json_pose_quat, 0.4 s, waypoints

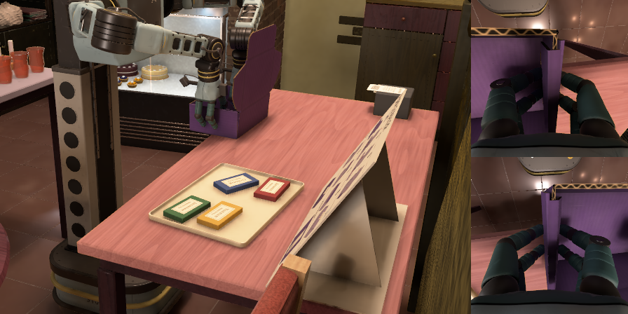R 387 -113 816, 1 14 -99, 6 99 14, 16, tips 18 -13 129, 19 19 128, -19 19 128, -19 -13 129. L 399 114 803, 1 15 -99, 6 99 15, 3, tips 19 4 127, 19 -15 126, -19 -15 126, -19 4 128. Base. Camera 1004 -1540 1366, -33 86 -39, 93 37 3
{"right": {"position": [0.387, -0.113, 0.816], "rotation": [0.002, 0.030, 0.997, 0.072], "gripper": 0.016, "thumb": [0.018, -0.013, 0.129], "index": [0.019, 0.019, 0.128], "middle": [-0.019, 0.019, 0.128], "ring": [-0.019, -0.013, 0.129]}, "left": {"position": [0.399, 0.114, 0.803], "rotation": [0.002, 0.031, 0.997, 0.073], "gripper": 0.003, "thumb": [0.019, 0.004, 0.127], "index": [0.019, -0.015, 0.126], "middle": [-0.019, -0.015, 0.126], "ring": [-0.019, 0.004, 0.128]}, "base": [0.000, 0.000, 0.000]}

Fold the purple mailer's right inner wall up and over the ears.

{"right": {"position": [0.387, -0.115, 0.806], "rotation": [0.000, 0.030, 0.997, 0.065], "gripper": 0.002, "thumb": [0.018, 0.009, 0.117], "index": [0.019, -0.009, 0.114], "middle": [-0.019, -0.009, 0.114], "ring": [-0.019, 0.020, 0.107]}, "left": {"position": [0.399, 0.113, 0.798], "rotation": [-0.003, 0.032, 0.997, -0.065], "gripper": 0.000, "thumb": [0.019, -0.015, 0.116], "index": [0.019, 0.009, 0.114], "middle": [-0.019, 0.009, 0.114], "ring": [-0.019, -0.026, 0.105]}, "base": [0.000, 0.000, -0.001]}
